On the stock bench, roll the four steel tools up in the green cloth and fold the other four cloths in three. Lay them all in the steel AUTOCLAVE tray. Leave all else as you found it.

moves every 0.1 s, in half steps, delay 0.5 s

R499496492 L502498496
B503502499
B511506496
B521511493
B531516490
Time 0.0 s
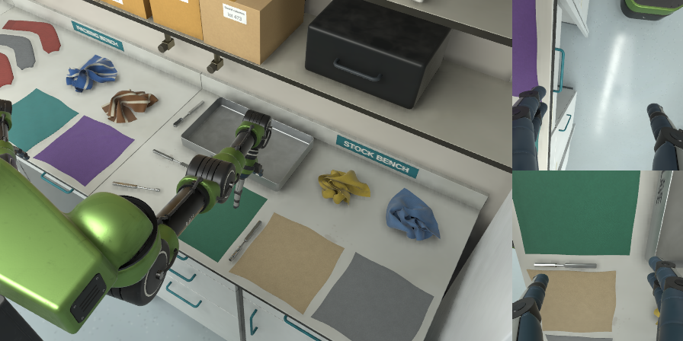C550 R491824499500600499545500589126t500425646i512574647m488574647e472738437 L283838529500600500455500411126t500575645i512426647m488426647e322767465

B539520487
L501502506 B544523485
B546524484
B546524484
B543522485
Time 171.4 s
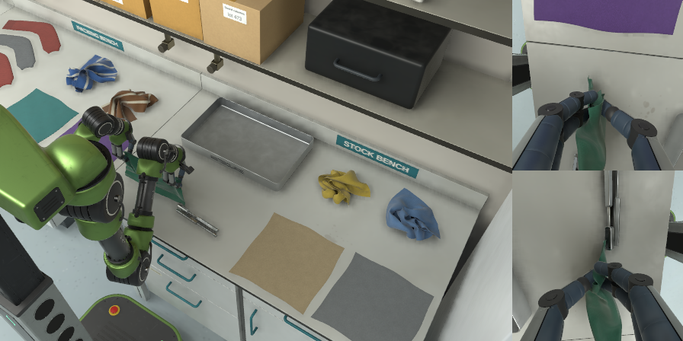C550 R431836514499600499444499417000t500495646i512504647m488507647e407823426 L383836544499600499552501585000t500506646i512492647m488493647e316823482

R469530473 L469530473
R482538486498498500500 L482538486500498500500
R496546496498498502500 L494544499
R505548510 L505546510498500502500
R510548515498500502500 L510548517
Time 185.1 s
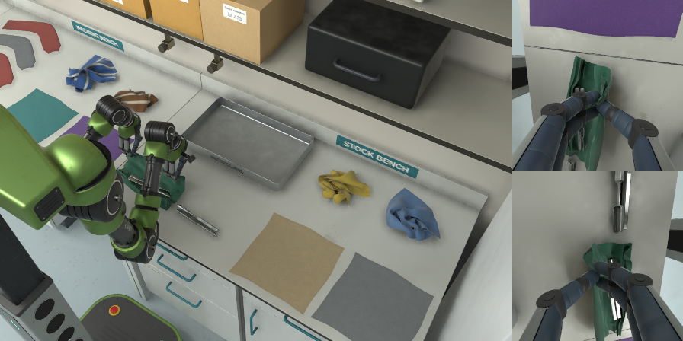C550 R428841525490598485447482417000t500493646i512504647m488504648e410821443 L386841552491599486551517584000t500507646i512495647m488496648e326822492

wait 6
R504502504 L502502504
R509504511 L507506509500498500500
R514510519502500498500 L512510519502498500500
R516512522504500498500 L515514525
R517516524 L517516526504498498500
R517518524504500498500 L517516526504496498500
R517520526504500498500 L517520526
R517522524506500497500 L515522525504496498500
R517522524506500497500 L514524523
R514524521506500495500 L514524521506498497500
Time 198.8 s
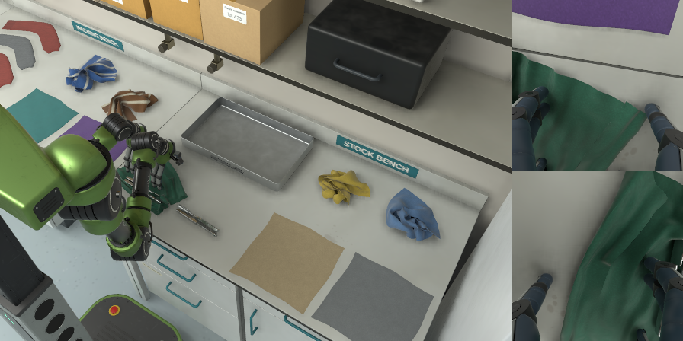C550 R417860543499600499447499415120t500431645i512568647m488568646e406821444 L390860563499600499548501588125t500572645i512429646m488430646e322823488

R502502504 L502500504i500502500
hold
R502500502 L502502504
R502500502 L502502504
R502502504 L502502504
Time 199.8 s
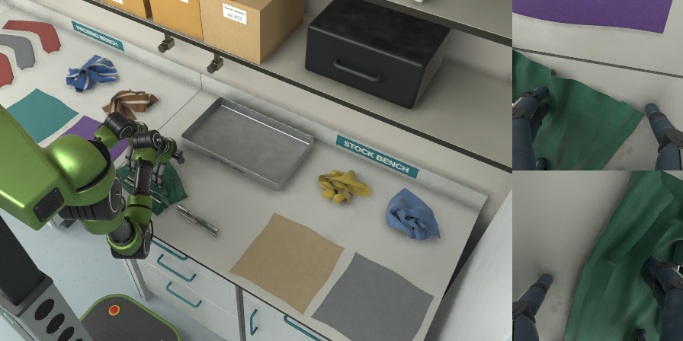C550 R418860544499600499447498415120t500431645i512569646m488568646e407820445 L391860564499600499548501588124t500571645i512430646m488429646e323822490

R502502504
R502502504t500498500 L502500504t500501499
R502500504
R502500504 L502502504
R502500504 L502502504t500502500
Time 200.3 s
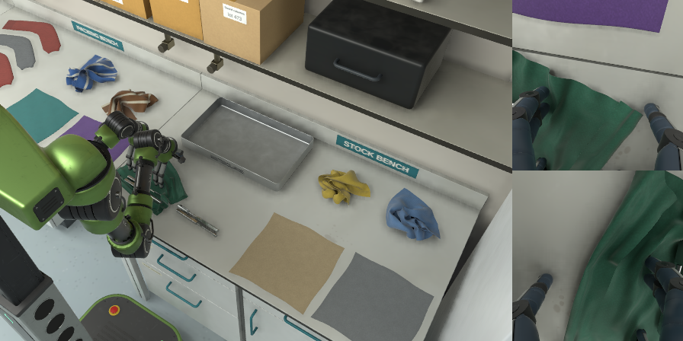C550 R419860545499600499447499415120t500431645i512569646m488568646e407820446 L391860565499600499548501588124t500571646i512430646m488429646e323822490

R502502504t500499500 Li500500501
L500500502
R502500500
Lt500501500i500501500
L500502500
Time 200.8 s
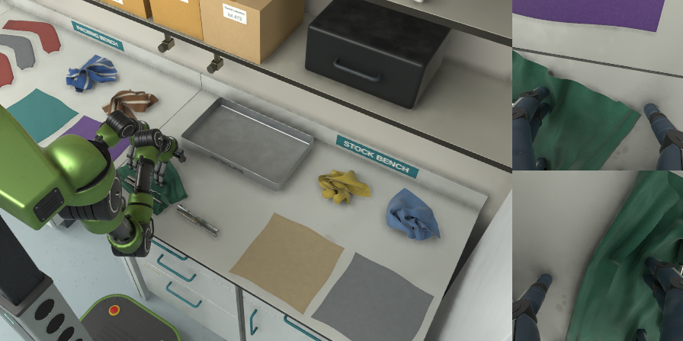C550 R419860546499600499447499415121t500430646i512568646m488568646e407820447 L392860566499600499548501588124t500570645i512430646m488429646e324822491

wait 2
Rt500500499
hold
R500496500 L500498500
R500480500 L500488500
R500462498 L500476500
R500442498 L500464498
R505432487 L500452498t500499500
R515428470502498500500 L498444496
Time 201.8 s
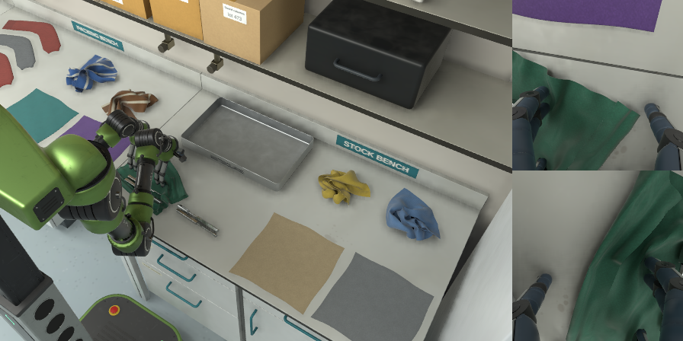C550 R420860546499600499447499415121t500430645i512568646m488568646e407820447 L392860566499600499548501588125t500572646i512430647m488429646e324822491

R527432449 L495440494
R537442432 L493440489
R540452423 L490442485
R541462425500500498500 L488446481502500500500
R537470432 L488452481
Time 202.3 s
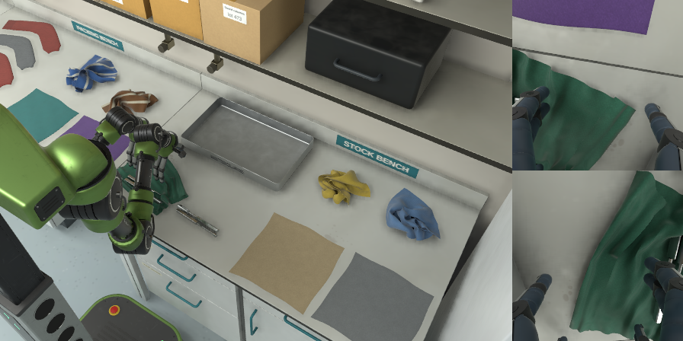C550 R420853546499600499447498415121t500430645i512568647m488568646e407819449 L392856566499600499548502588125t500572645i512430647m488429646e325822492

R532476442 L486460483
R526482455 L488468485
R515488472500500500500
L495490494
hold
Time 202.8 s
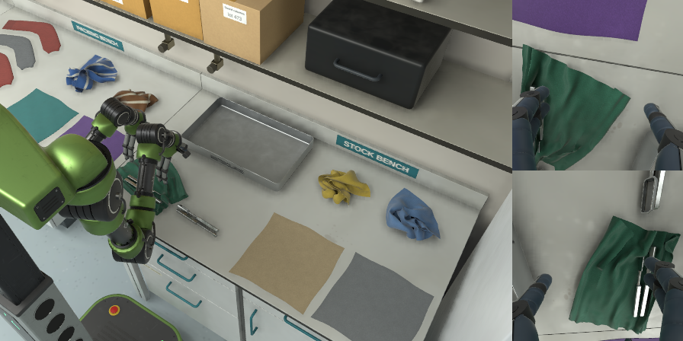C550 R427842535499600500447499415121t500430645i512568647m488568646e408821441 L391844565499600499548501588124t500571646i512430647m488429646e326822493

hold
hold
R497504494500508500500t500508500i500493500m500492500 L504502502t500493500i500507500m500508500
R495506492500514500500t500514500i500488500m500487500 L508504503500500498500t500488500i500512500m500513500
R493510491500520500500t500513500i500488500m500487500 L513506507t500488500i500511500m500512500
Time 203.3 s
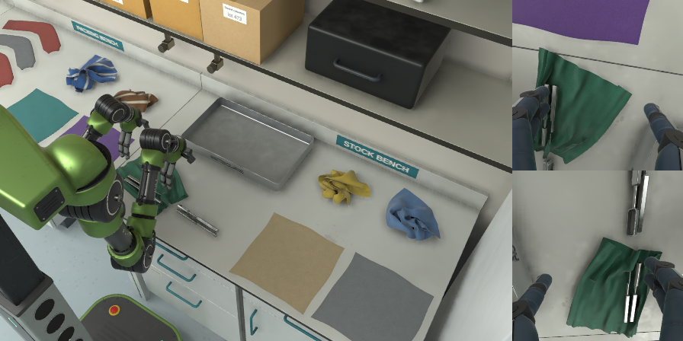C550 R431838527500600500447500415121t500430645i512568647m488568646e409822436 L389839562499600500548501588124t500571646i512430647m488429646e326822493

R491512491500522500500t500513500i500489500m500487500 L515508509t500489500i500511500m500512500
R491512491500522500500t500513500i500488500m500487500 L515508509t500489500i500511500m500513500
R491512493500522500500t500513500i500488500m500487500 L515508509500502500500t500489500i500511500m500513500
R493512493502520500500t500513500i500488500m500487500 L515508507t500489500i500511500m500512500
R493514493502520500500t500513500i500488500m500488500 L515510507t500489500i500511500m500512500
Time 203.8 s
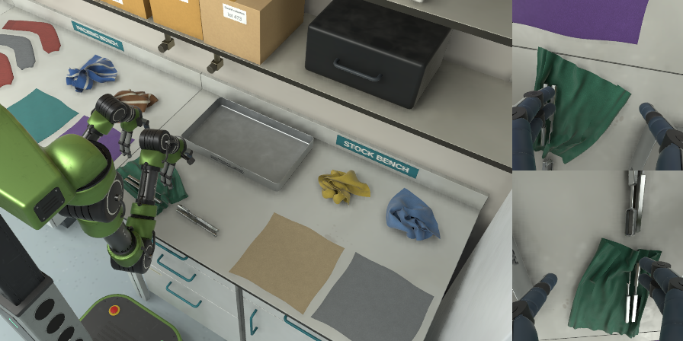C550 R431839526500600500444500417102t500440645i512559647m488559646e408822436 L390839563499600499548501588106t500562646i512439647m488439647e326822493

R495514492500520498500t500512500i500488500m500488500 L515510507t500489500i500512500m500512500
R493514493500520500500t500512500i500488500m500488500 L513510507502502500500t500488500i500512500m500512500
R493514493500520500500t500512500i500488500m500488500 L513510509t500488500i500512500m500512500
R495514492500520500500t500512500i500488500m500488500 L513510509t500488500i500512500m500512500
R495514492500520500500t500511500i500488500m500488500 L513510507500502498500t500487500i500512500m500512500
